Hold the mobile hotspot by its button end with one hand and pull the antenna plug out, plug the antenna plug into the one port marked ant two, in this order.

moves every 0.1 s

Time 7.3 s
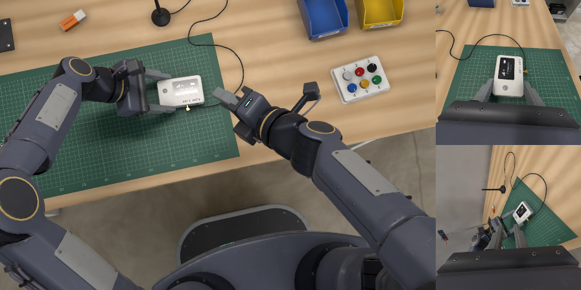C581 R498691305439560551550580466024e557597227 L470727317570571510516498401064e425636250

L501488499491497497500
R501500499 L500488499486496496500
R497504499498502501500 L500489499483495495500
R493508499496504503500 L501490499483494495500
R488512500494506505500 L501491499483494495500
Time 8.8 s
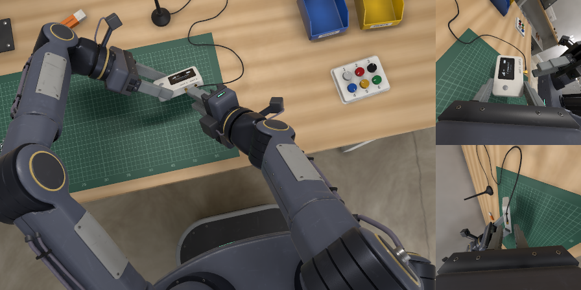C581 R484705309441562552525575439024e532606232 L470716317583553484528434430064e430644260

R501499500
hold
R499501501
R497502503
R495505505
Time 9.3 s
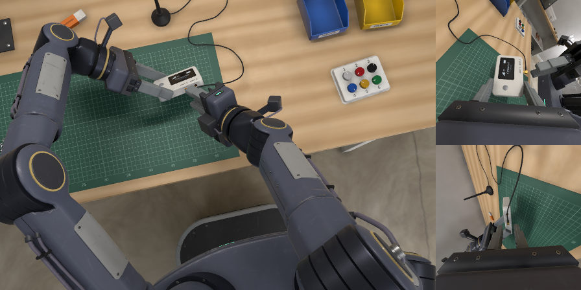C581 R483706310441562552525575439024e531607233 L470716317583553484528434430064e430644260

R494507507
R493507507
R494506505
R496503503
R498502502
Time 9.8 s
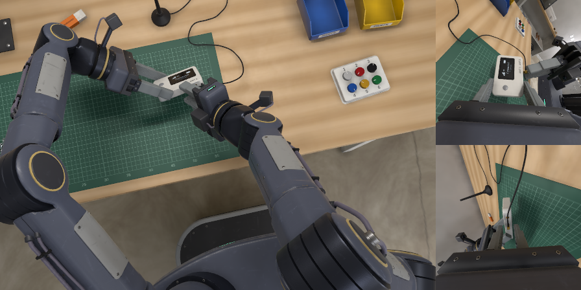C581 R480709313441562552525575439024e527610236 L470716317583553484528434430064e430644260

hold
hold
R501499499500500500476
hold
hold
hold
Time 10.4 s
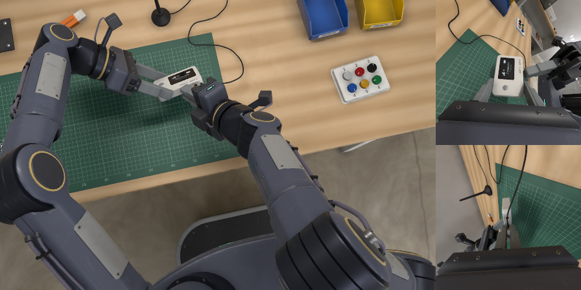C581 R480710313441562552525575439005e526611236 L470716317583553484528434430064e430644260

hold
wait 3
R501498499
R502497497
R503495495
R503494494
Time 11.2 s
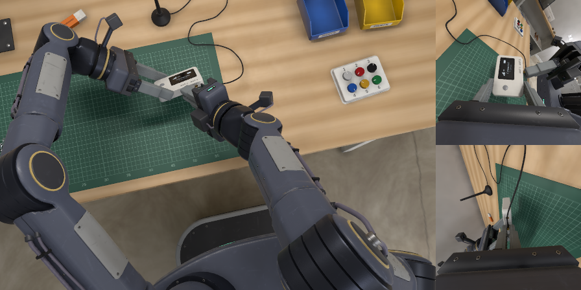C581 R480709312441562552525575439005e527610236 L470715317584552483527434430064e430644260

R503493494
R504493493
R506495496
R508497498
R510499501
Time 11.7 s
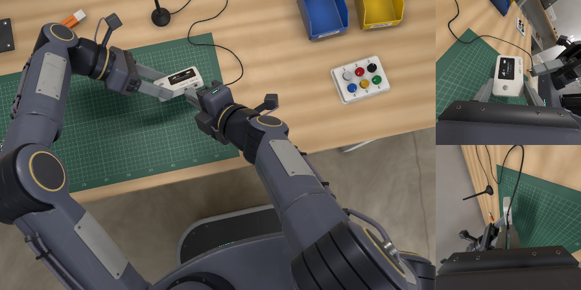C581 R482707310441562552525575439005e530608234 L470716317583553484528434430064e430644260

R510500503
R508501505
R507502505
R504502504
R502501503
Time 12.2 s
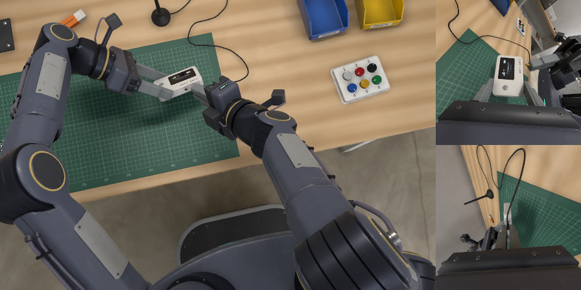C581 R485708313441562552525575439005e531608237 L470716317583553484528434430064e430644260

hold
R501500500
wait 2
R501500499
R501501499
R501503501
